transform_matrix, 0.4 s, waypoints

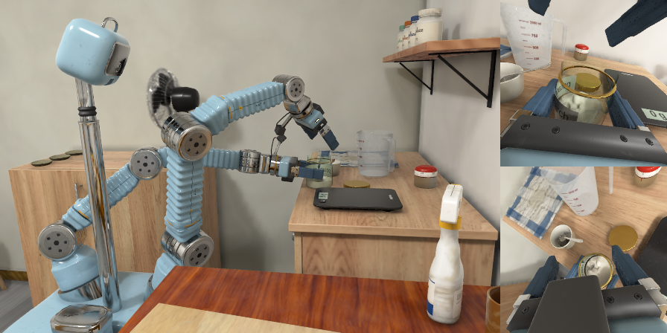R 296 -577 148, 56 -41 -73, -74 -64 -21, 94. L 286 -567 51, 3 -99 -14, -100 -3 0, 83. Camera -916 -621 341, 95 22 -22, 21 -98 -4
right matrix: 0.381 -0.739 0.556 0.296 -0.652 -0.641 -0.405 -0.577 0.656 -0.208 -0.726 0.148; gripper: 0.094
left matrix: 0.005 -1.000 0.026 0.286 -0.135 -0.027 -0.990 -0.567 0.991 0.001 -0.135 0.051; gripper: 0.083

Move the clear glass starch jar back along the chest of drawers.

right matrix: 0.600 -0.498 0.626 0.277 -0.347 -0.867 -0.358 -0.561 0.721 -0.002 -0.693 0.118
left matrix: -0.009 -1.000 0.029 0.285 -0.137 -0.027 -0.990 -0.567 0.991 -0.013 -0.136 0.050; gripper: 0.073
